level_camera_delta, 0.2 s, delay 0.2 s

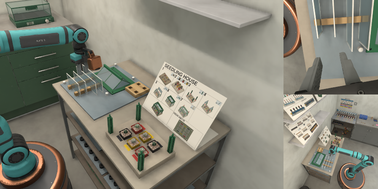R -309 668 1104, 1 100 0, 65 0 76, 34. Base. Camera 865, 2 60 80, 100 -4 0

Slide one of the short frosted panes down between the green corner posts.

R448501582501517500500 B500500500
